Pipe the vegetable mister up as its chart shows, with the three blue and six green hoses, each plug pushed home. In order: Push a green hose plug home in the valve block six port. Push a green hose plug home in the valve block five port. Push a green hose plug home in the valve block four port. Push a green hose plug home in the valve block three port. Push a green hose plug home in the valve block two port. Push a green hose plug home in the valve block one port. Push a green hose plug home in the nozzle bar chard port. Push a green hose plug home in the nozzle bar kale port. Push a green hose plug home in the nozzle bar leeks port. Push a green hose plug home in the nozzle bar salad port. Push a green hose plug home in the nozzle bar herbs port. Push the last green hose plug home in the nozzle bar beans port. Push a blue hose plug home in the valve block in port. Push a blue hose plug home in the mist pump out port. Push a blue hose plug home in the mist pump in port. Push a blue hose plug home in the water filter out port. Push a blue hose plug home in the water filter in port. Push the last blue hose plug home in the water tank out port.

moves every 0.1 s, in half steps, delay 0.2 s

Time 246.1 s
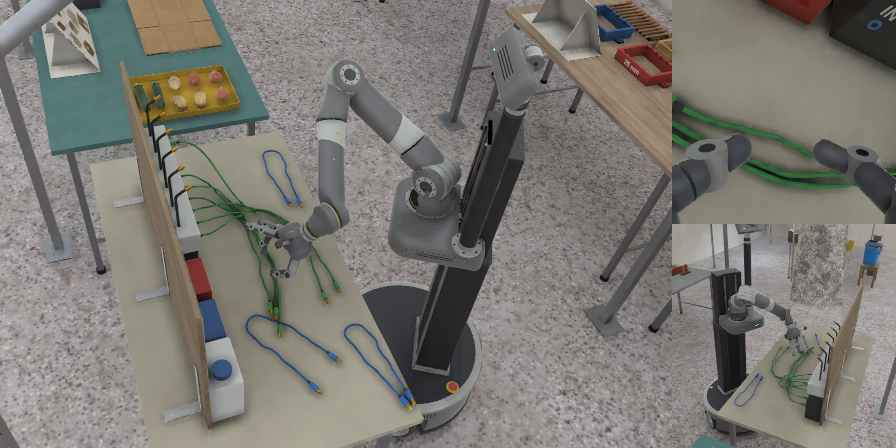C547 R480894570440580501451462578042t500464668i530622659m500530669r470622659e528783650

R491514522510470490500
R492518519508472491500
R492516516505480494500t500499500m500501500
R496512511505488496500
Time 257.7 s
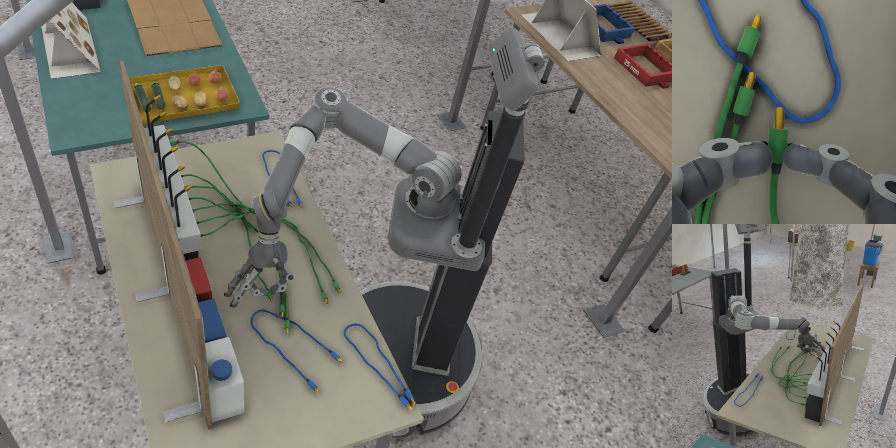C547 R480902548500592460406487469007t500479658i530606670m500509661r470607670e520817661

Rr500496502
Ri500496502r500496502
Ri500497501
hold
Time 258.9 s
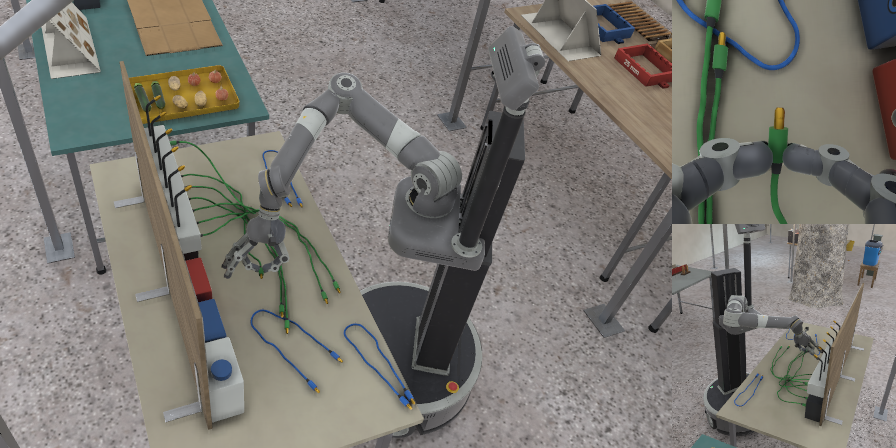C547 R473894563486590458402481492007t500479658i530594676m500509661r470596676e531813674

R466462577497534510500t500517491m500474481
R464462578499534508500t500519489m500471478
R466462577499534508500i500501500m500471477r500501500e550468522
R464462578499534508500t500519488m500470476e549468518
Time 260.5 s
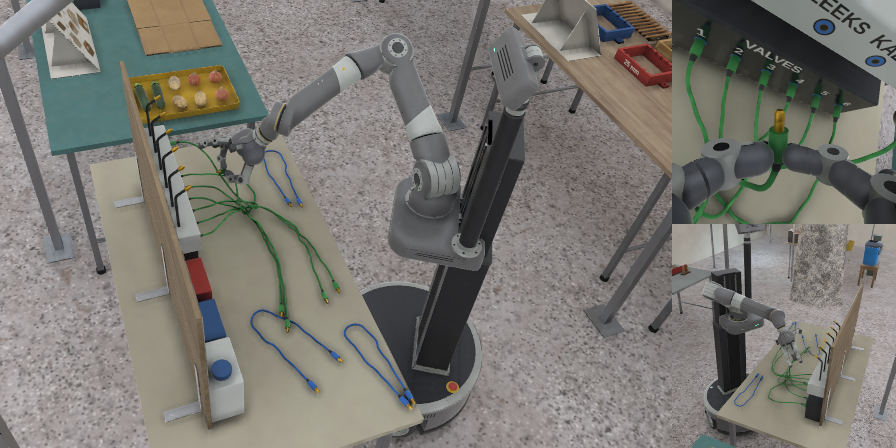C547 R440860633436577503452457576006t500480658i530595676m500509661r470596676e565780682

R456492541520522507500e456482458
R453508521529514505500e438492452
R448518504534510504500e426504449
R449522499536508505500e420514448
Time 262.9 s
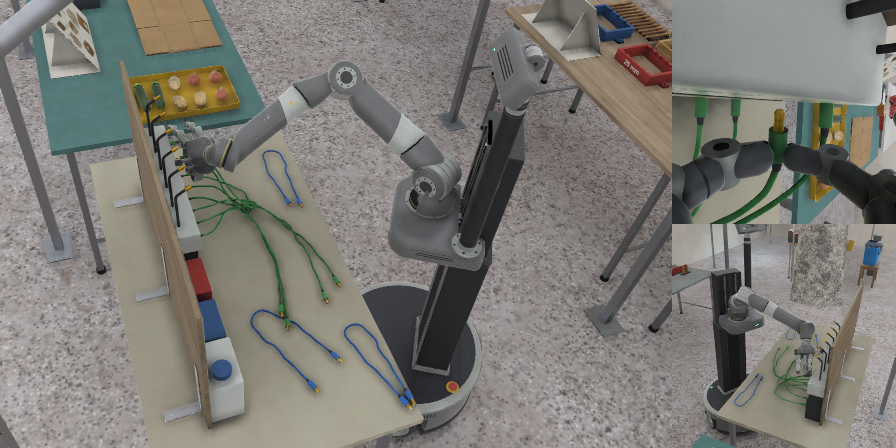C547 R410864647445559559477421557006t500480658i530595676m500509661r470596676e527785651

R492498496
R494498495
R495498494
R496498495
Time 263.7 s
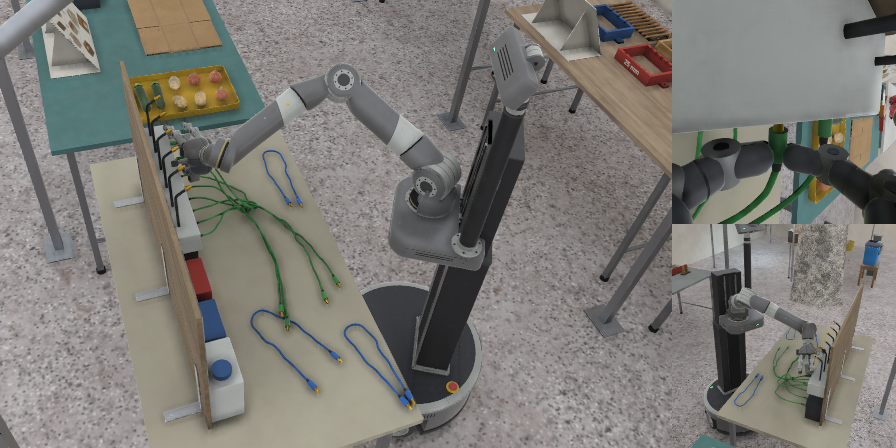C547 R408863646445559559477421557006t500480658i530595676m500509661r470596676e526787650

R500490487
R499488486
R496492488
R491494489
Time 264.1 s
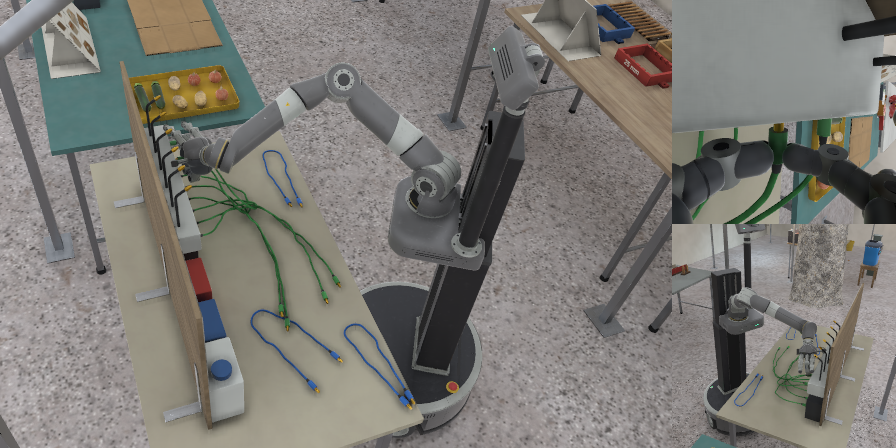C547 R408863645445559559477421557006t500480659i530595676m500509662r470596676e526786650

R489494489
R487494487
hold
R489494489
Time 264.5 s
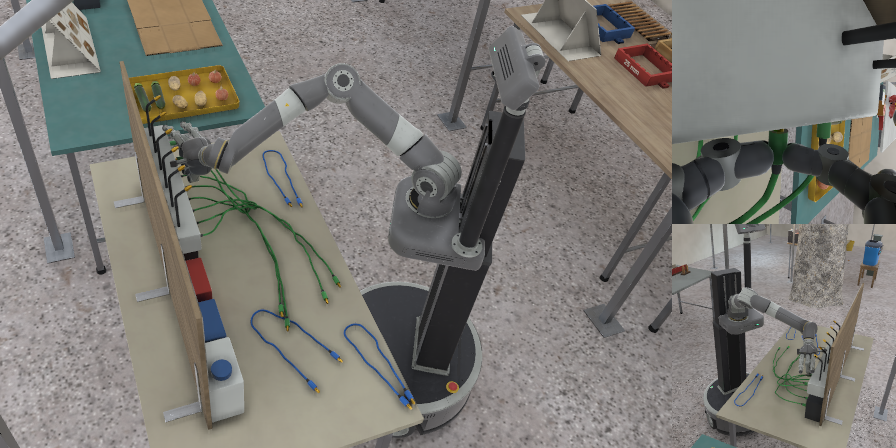C547 R407863645445559559477421557006t500480659i530595676m500509662r470596676e525787649

hold
hold
R496494491t500511494m500483489
R501494492t500499500m500499500
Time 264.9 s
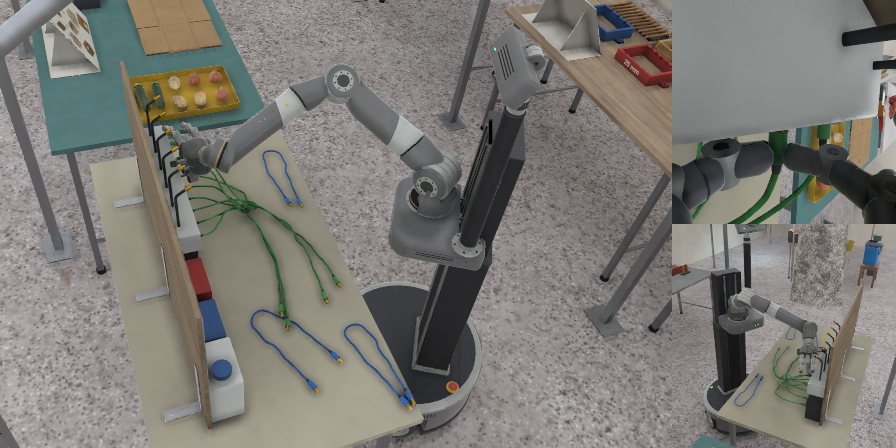C547 R407863645445559559477421557006t500480659i530595676m500509662r470596676e525787649

Rt500498500m500501500
R499496496498498501500t500497500m500503500
R500500503496488508500t500496500m500505500
R500502507495478516500t500494499i500508496m500511499r500508496e535494549
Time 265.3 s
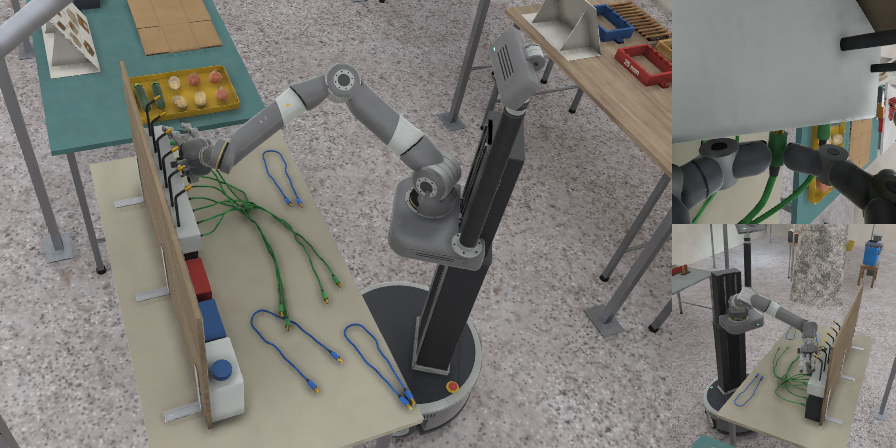C547 R407862643444559559477421557008t500478659i530595676m500510662r470596676e525786649

R502504509493476520500t500498500i500517491m500509499r500517491
R499508506490474520500t500502500i500517490m500506499r500517490
R500508503490472520500i500516489m500502499r500516489
R501506502492474519500t500504499i500513490m500500499r500513490
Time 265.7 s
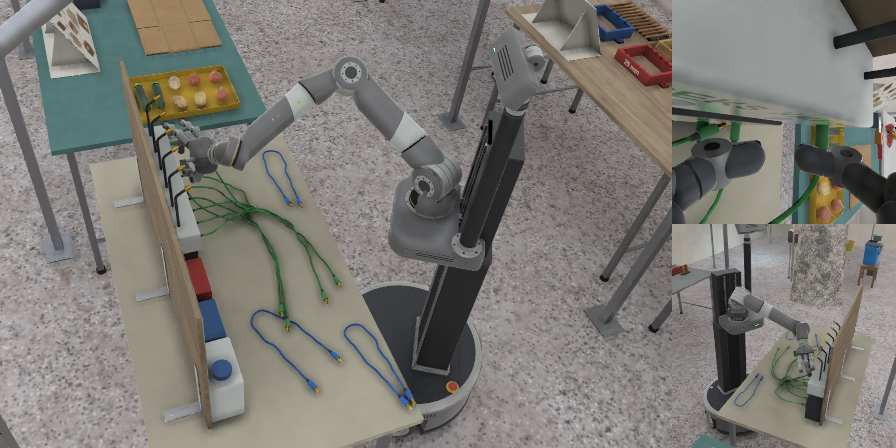C547 R407863644430554547478421557022t500474658i530607670m500519661r470607670e531785657

R502504499494482512500i500510492r500510492
Ri500506495r500506495
Ri500503497r500503497
Rt500503500i500502498m500496500r500502498
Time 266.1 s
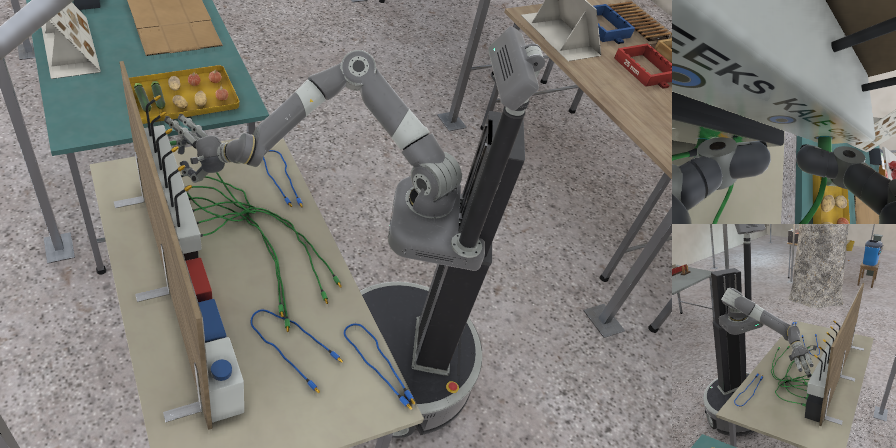C547 R407863644419548533478421558019t500478658i530622659m500520660r470622659e538787667

Rt500504500m500495500
Rt500504500m500495500
Rt500504500m500495500
Rt500504500m500495500
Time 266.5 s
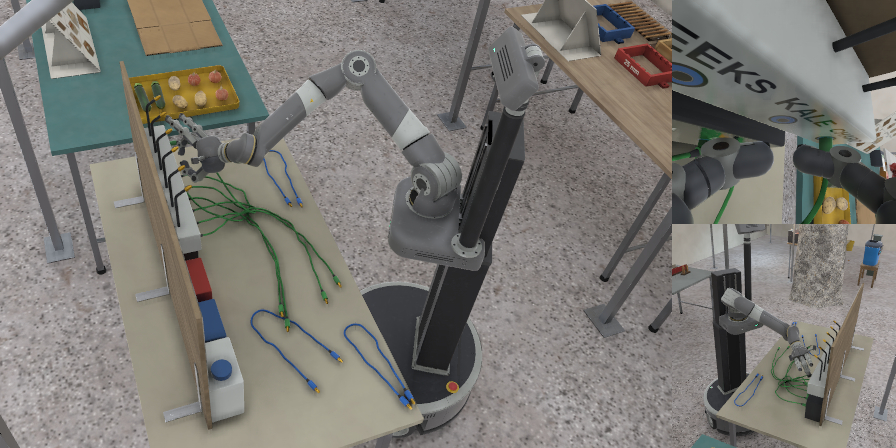C547 R407864644418548533478421558012t500481658i530624657m500516660r470624657e538787668

Rm500495500
Rt500504500m500495500
Rt500504500m500495500
Rt500504500m500497500
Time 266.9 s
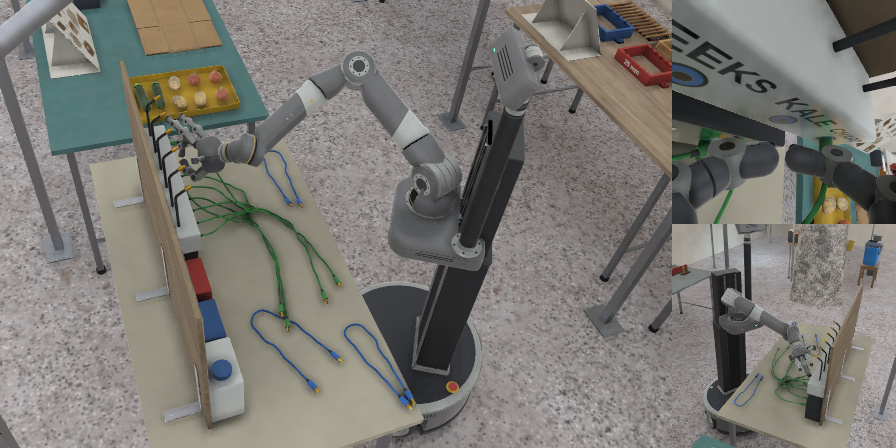C547 R407864644418548533478422558003t500484658i530624657m500510660r470624657e538787668

Rt500505500
Rt500501499m500497498
R498498501t500501499i500496504m500496498r500496504
R497498500t500501498i500494505r500494505
R495500496i500493506m500496498r500493506
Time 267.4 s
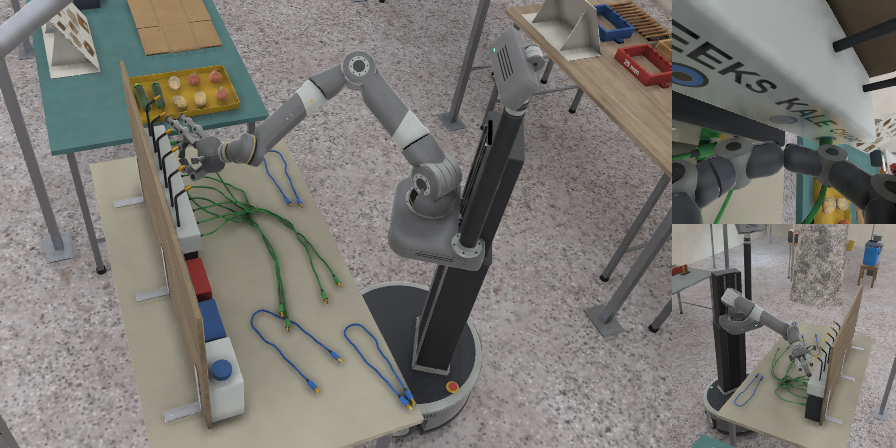C547 R407864644418548533478422558000t500488658i530624657m500508660r470624657e538787668

R492500496i500492506r500492506
R491500494i500492506r500493505
R491500494r500494504e492510499
R491498494r500496503
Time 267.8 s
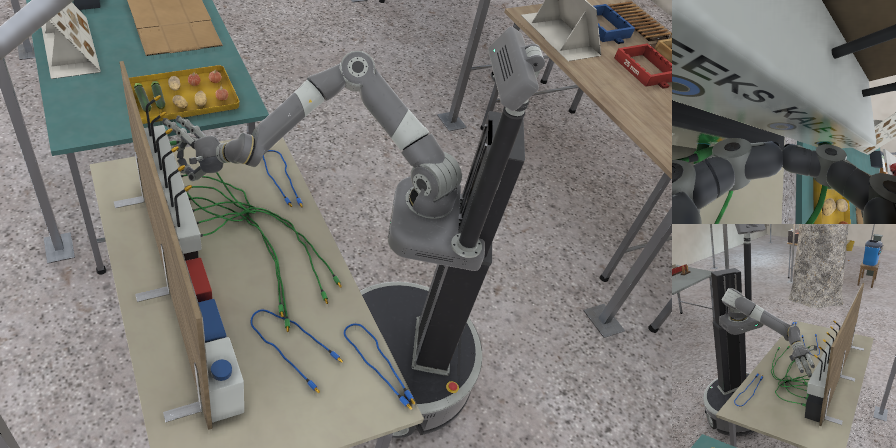C547 R405863644418548533478421558000t500487658i530616664m500507660r470616664e538787667

R489498496t500501499i500498501
R489498496
R490500497m500497498
R493500498t500504498i500501499m500493496r500501500
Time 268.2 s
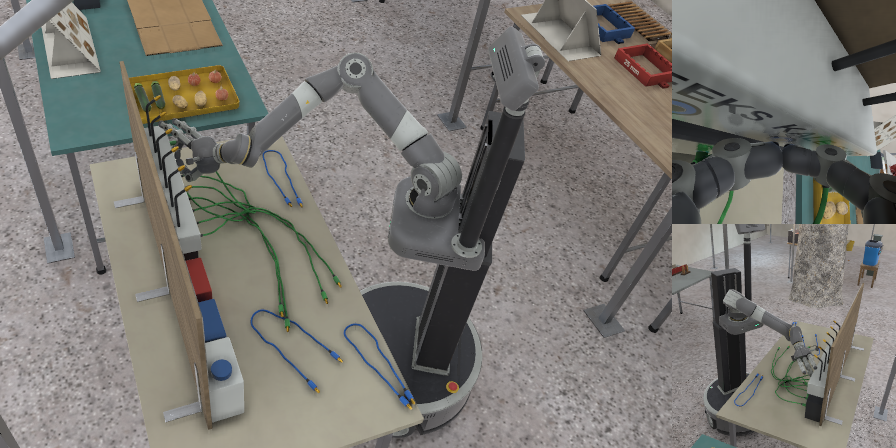C547 R403863642418548533477422558000t500487658i530611668m500507660r470611667e536788666

Rt500511494i500500501m500483488r500499500
Rt500517489i500496503m500474480r500497502
Rt500515490i500492505m500476481r500494504
R497496500t500512491i500493504m500479484r500493504
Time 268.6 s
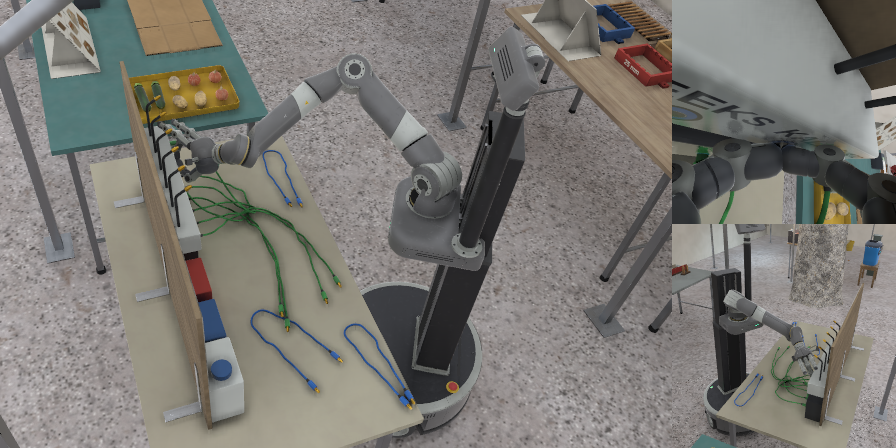C547 R402864642419548533477422558000t500488656i530612667m500505659r470610668e535789666

R503496498t500505495i500502499m500489490r500499500
R510492497497500500500t500492500i500513491m500508499r500511492
R526490498492502496500t500483502i500516489m500521502r500516489
R539486498489502496500t500482503i500514490m500522504r500515489e531474514
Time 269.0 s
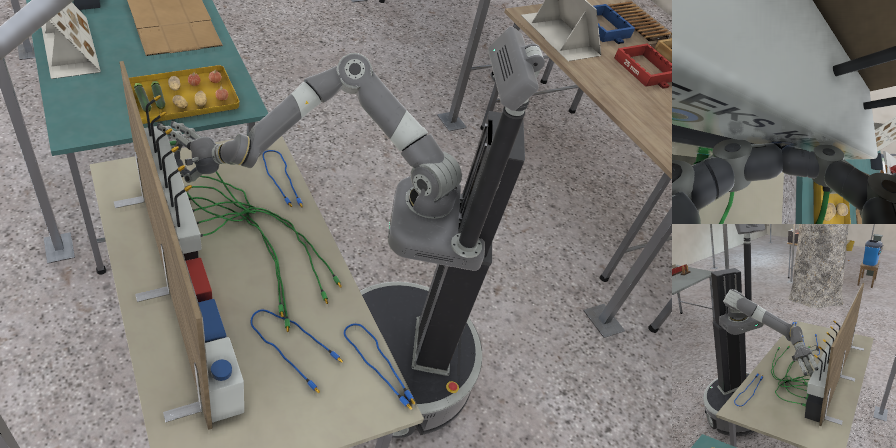C547 R403863642418548533477422558000t500488655i530607670m500505657r470606671e535789666

R542484496486500495500t500488502i500509492m500515503r500510492e536474518
R539484495488500494500t500495501i500504496m500505501e537472512
R529488495492500496500t500499500i500503497
R519494498493500498500t500501500i500505496m500499500
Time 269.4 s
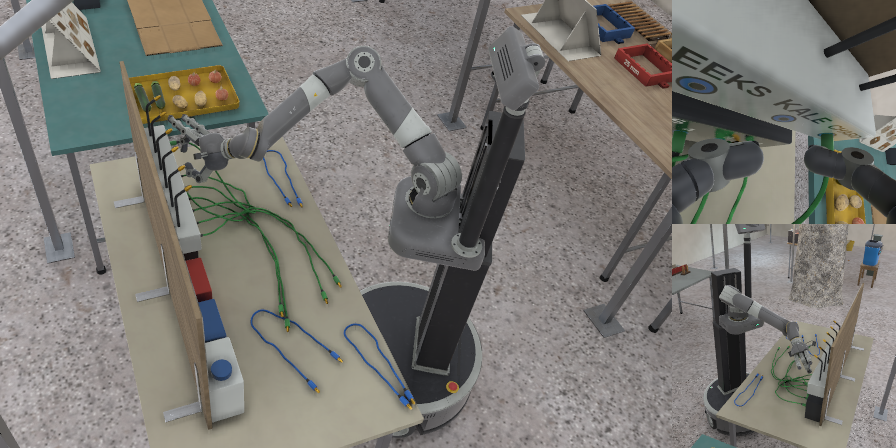C547 R411860641420553529475428565031t500472657i530622660m500526660r470623658e541783668

R507498500
Ri500503497m500499500
Rt500501501m500499500
Rt500501501m500499500
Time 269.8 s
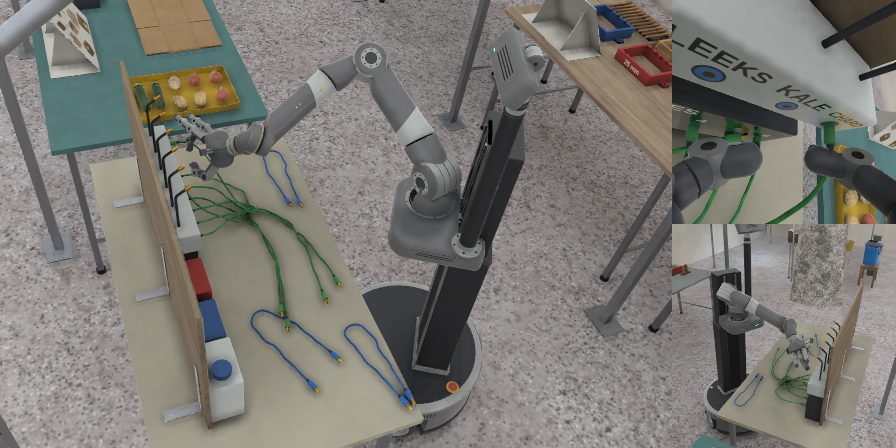C547 R414859641421555527474431567030t500472657i530625657m500526660r470624657e546780669

R503500500
R509502496498502497500t500502500m500499500
R517504489494508495500m500499500
R530510480490514493500t500501500
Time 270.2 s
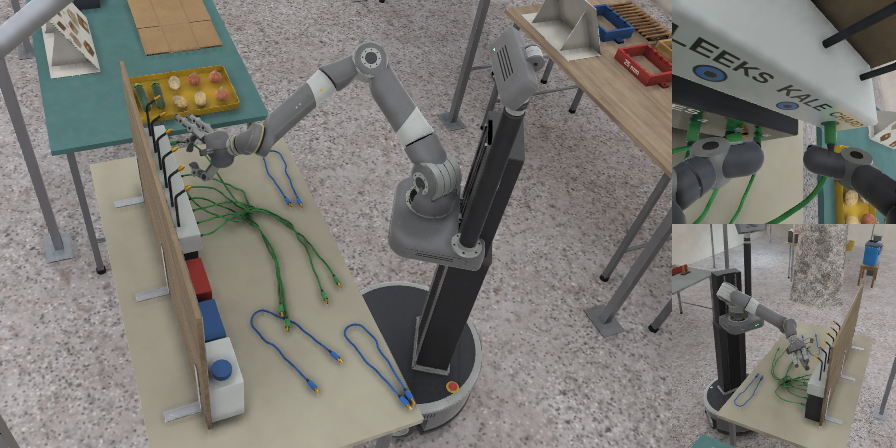C547 R415859640421556527474431568028t500473658i530625657m500525660r470624657e546780669

R541514471486518488500
R547516466482522486500e497480477
R552518466482524486500e497482480
R551520468481524485500e497482480
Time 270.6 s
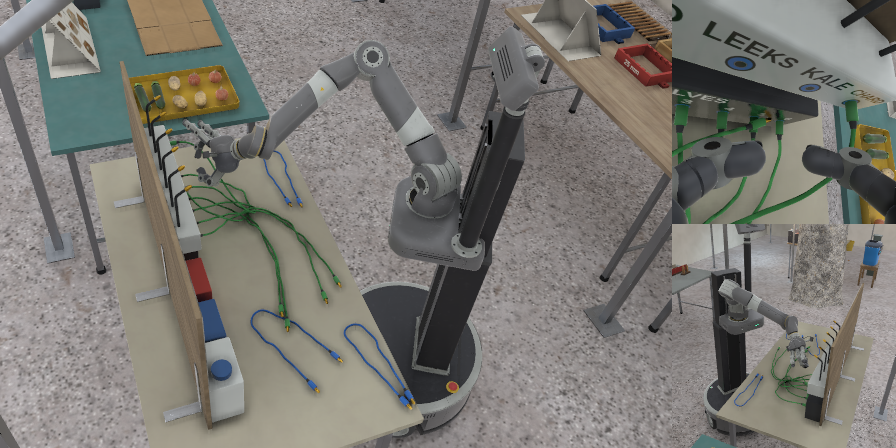C547 R422861636428563530478439576027t500474658i530625657m500524660r470624657e546776666

R549518465479524486500e499482478
R542522466480524487500e491490479
R532528473481526489500e485498481
R519534478481526489500
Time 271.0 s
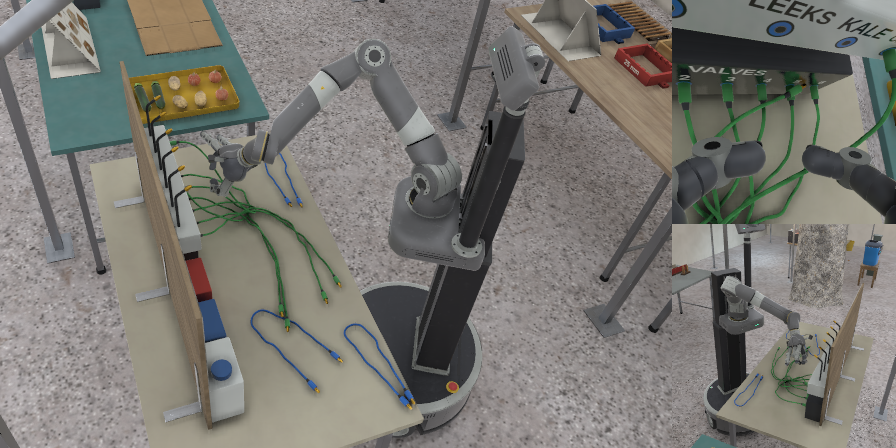C547 R434866628440574531488454588026t500474658i530625657m500524660r470624657e546772662

R509538483484526489500
R505540484484528489500
R503538485484528492500
R505536486484526492500
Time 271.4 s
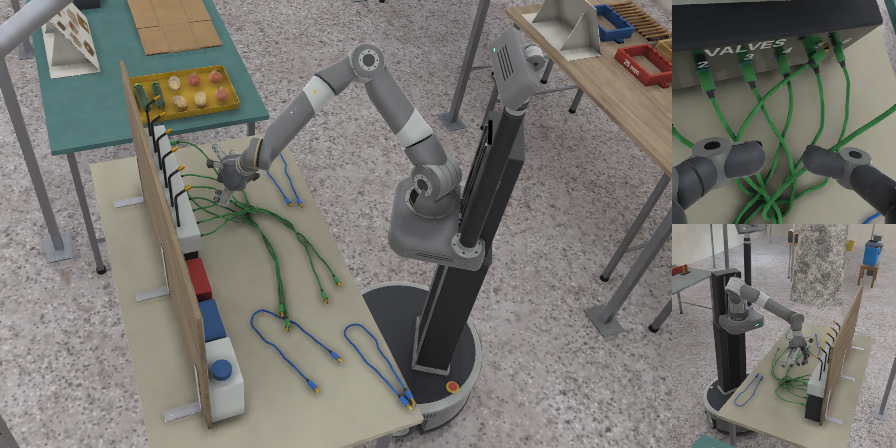C547 R438874624452582531504466594026t500474658i530625657m500524660r470624657e541773657

R504534489485522494500e478522497
R501526489488516497500e484520502
R501516494493512498500
R502506496
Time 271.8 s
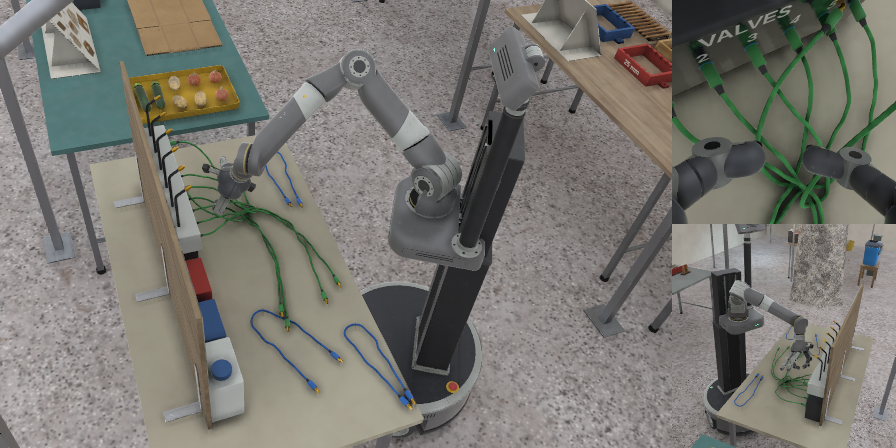C547 R439882621462588529520477595026t500474658i530625657m500524660r470624657e535778655

hold
hold
hold
R492508503494504502500t500501499m500497499
R484518505490510503500t500507496i500495504m500488494r500496503
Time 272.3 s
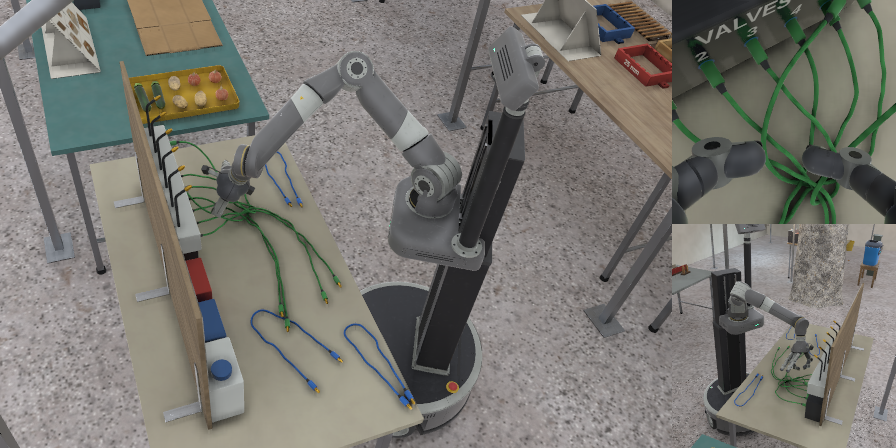C547 R439884620464589529524479595026t500474658i530625657m500524660r470624657e534779654

R475530507482516503500t500502499i500499501m500496499r500499500
R468534504479518506500t500509496i500495504m500487494r500495504
R469536506481516505500t500499501i500502498m500501502r500502498
R475532504485514504500t500499502m500505503r500503498
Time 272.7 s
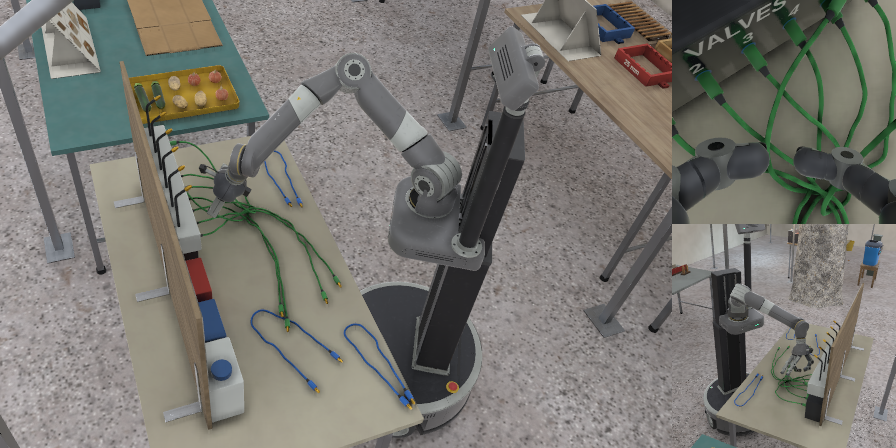C547 R436887621464590525531486594015t500478656i530622659m500516657r470622659e532783656

R484528505491508504500i500504497e491526512
R491526504e493522510
R495524504e494518505
R496522501m500501501e493514500
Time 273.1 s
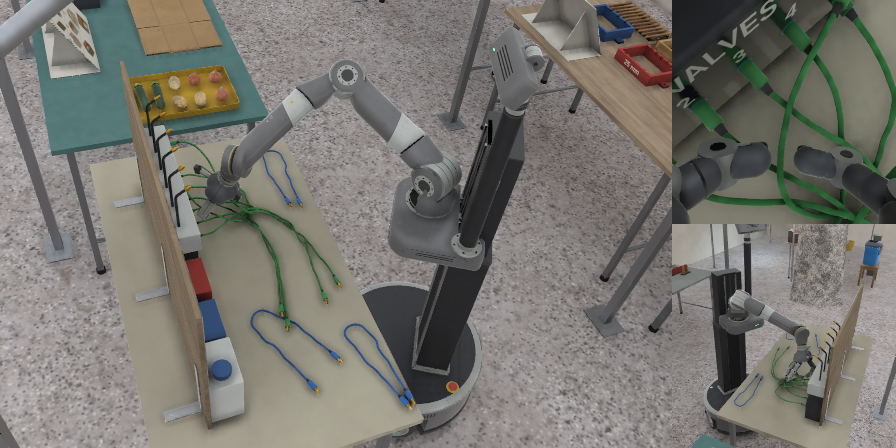C547 R430895621464592518541498591017t500478657i530624657m500519659r470625657e529789659

R496516501t500499500e493512500
R497512502
hold
hold
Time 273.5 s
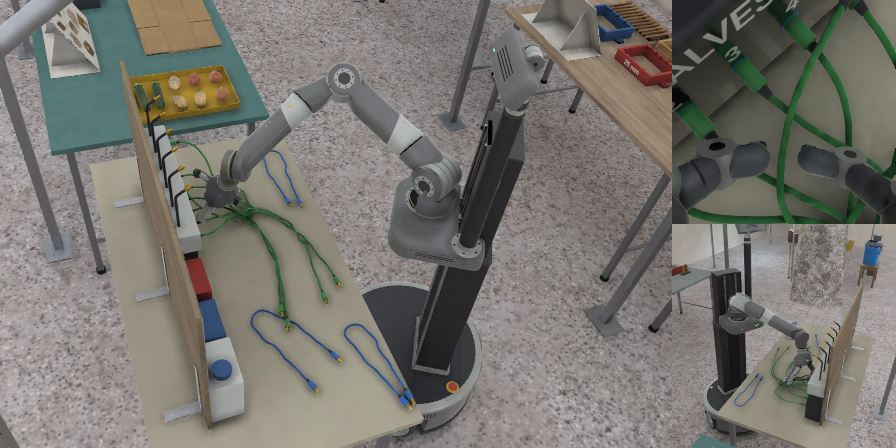C547 R429899622464591518540498591020t500477658i530625657m500521660r470625657e528793659

R500500500
Rt500504501m500496500
Rt500505501m500495500
Rt500505500m500495500
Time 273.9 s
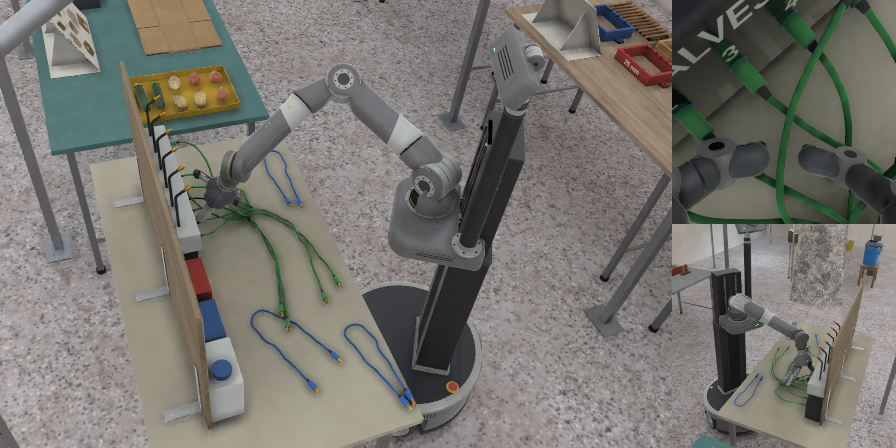C547 R429900622463591518540499591020t500477657i530625657m500521660r470625657e528793660

Rt500505500m500495500
Rm500495500
Rt500504500m500495500
Rt500505499m500495500
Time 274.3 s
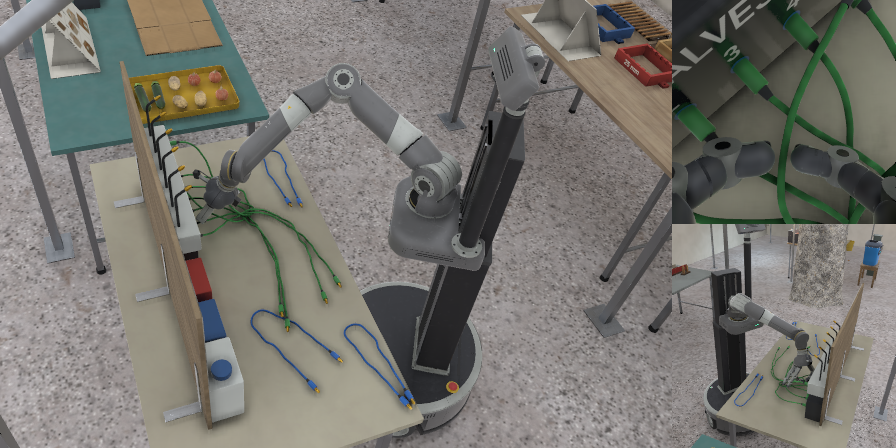C547 R429900622463591518540499591010t500481659i530625657m500515660r470625657e527793659

Rt500505499m500495500
Rt500505499m500495500
Rt500501499m500494500
Rm500497499
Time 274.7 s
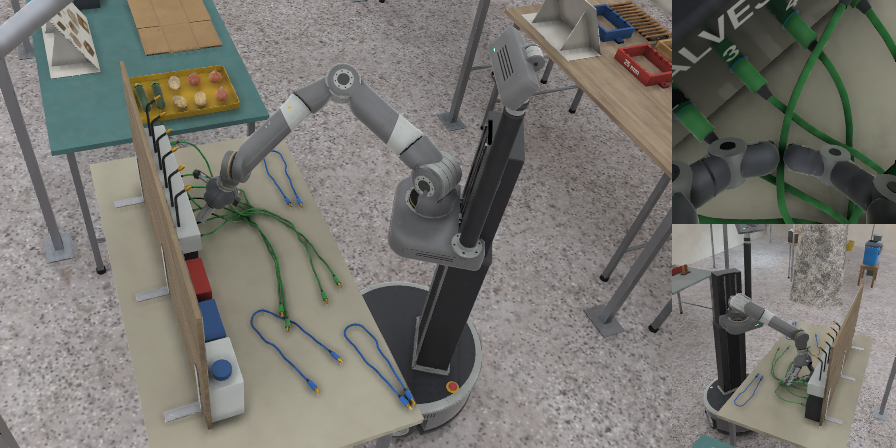C547 R429900622463591518540499591002t500484659i530625657m500510661r470625657e527793659

Rt500509494i500498502m500488492r500498502
Rt500517489i500494505m500478483r500495505
Rt500522485i500491508m500471476r500492507
Rt500521486i500492507m500471477r500492507
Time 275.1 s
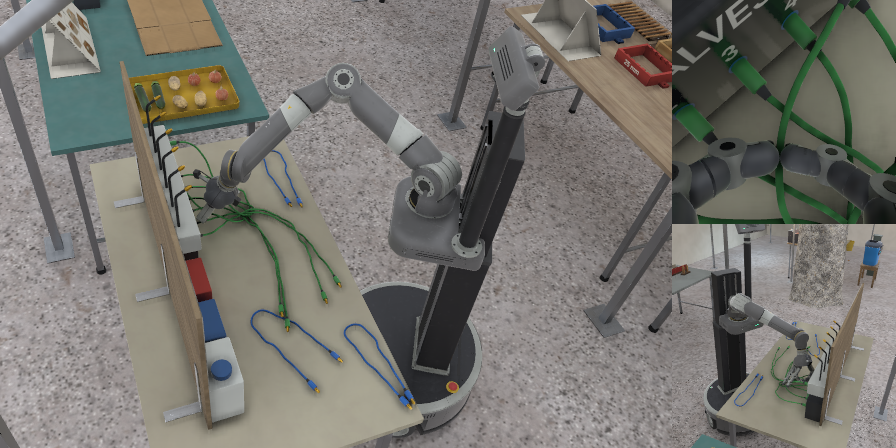C547 R429900622463591518540498591000t500484659i530624658m500507660r470624658e528793660

Ri500492506r500492506
Ri500492506r500492506
Ri500494504r500493505
Rr500493504
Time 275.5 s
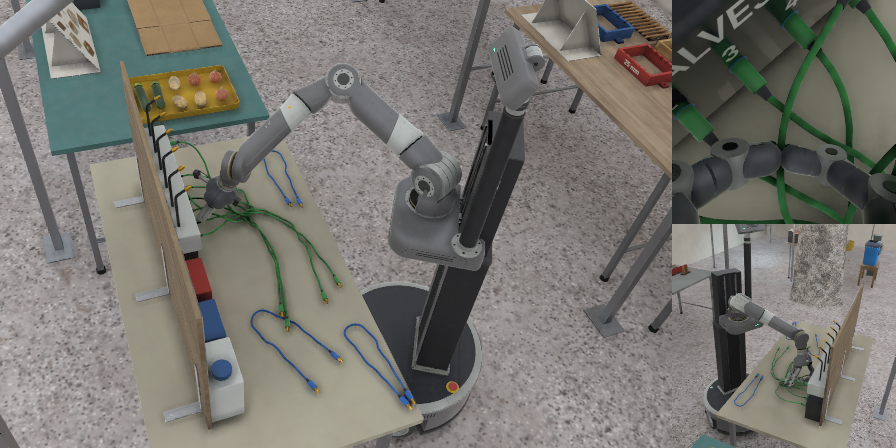C547 R429900622463591518540498591000t500486659i530612667m500507660r470614666e527793659

Rr500496502
Ri500502499r500496502
Rr500494503
R500498500r500493504
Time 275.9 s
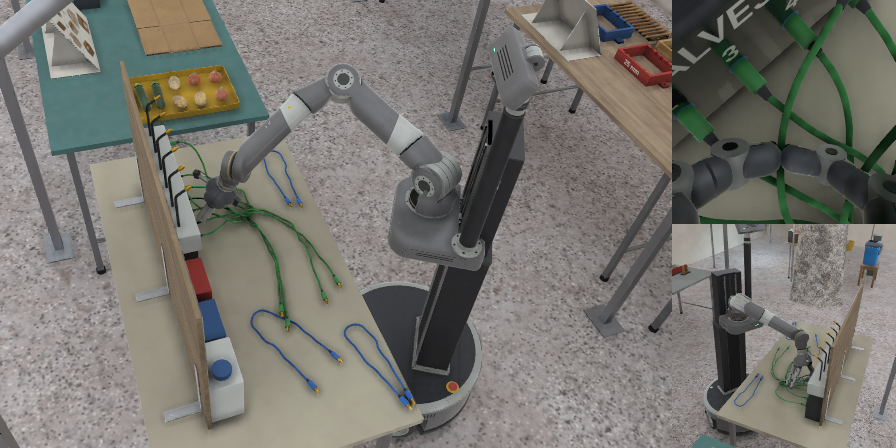C547 R429900622463591518540498591000t500486659i530605672m500507660r470606671e527793659

R501486502r500494503
R505472504r500495502
R507466502t500520486
R506468501r500496501
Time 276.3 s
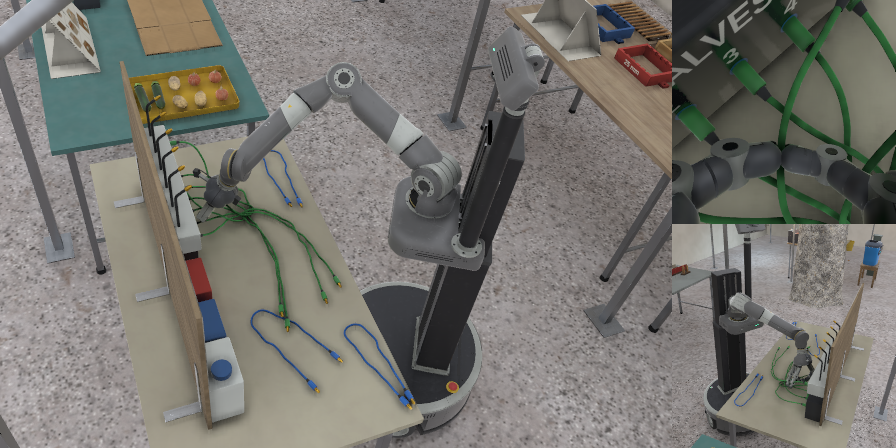C547 R429897623463591518541498591000t500486659i530607671m500507660r470598675e529791660

R503480500
hold
hold
R500500500
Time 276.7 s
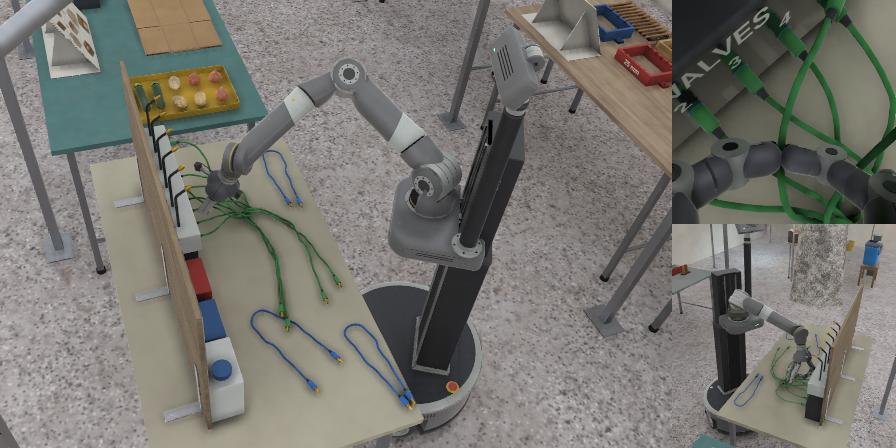C547 R430893623463591518540499591000t500486659i530607671m500507660r470594676e531789660

hold
R502498499502500499500
R505490496504500499500
R510478490509500498500
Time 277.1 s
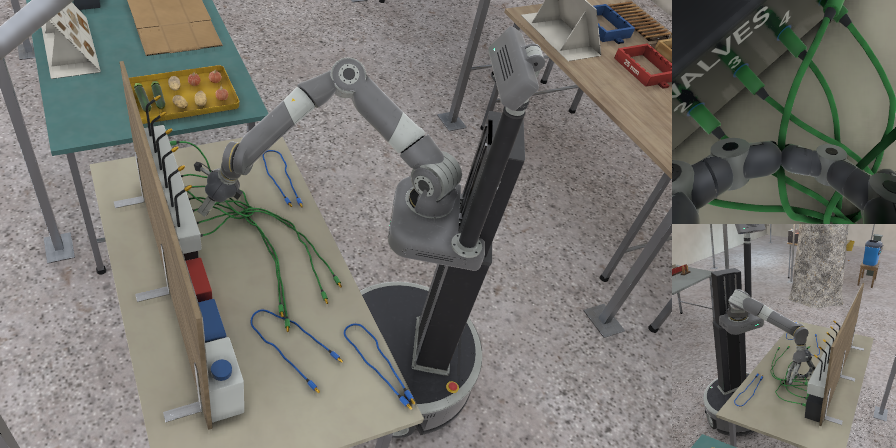C547 R430893623463591518540498591000t500486659i530607671m500507660r470594676e531788660

R521462479516498498500e503468470
R531450471519496498500
R542448466516490498500
R550452460512482499500
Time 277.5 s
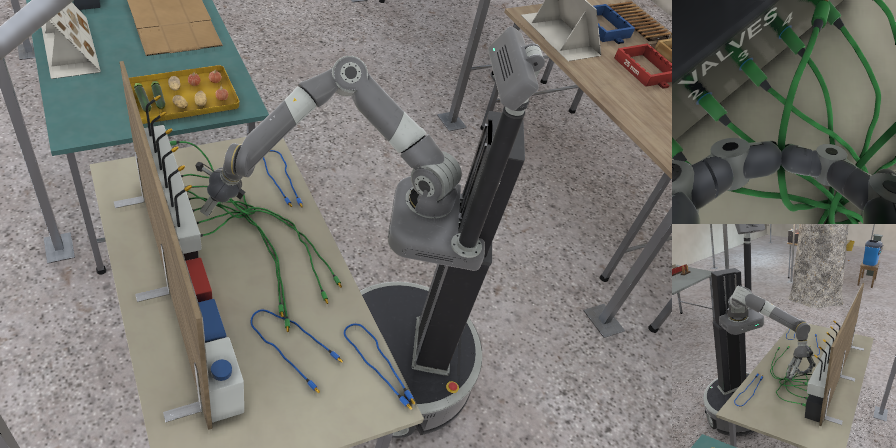C547 R433887620464590525539490591000t500486659i530607671m500507660r470594676e531784656

R554458456506478501500
R557464456503476500500e542460506
R552470463503474500500e541470514
R544476469500472500500e537478519
